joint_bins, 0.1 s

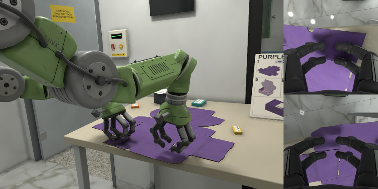R joints 2 -14 53 55 47 -115 -55, 476 -171 32, 0 15 -99, -4 99 15, 20, tips 18 -18 130, 18 18 130, -18 18 130, -18 -18 130. L joints -10 -4 28 69 56 -107 -43, 473 35 12, 2 -37 -93, -4 93 -37, 18, tips 19 16 129, 18 -18 131, -18 -18 131, -18 15 129. Torso joints 782. Base. Camera -61 -537 352, 73 64 -22, 65 -76 -6

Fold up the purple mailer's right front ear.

139 132 124 125 133 129 116 40 128 128 128 128 128 128 128 128 128 128 128 128 128 128 128 128 128 128 128 49 128 129 129 128 128 128 128 128 128 128 129 128 128 128 128 128
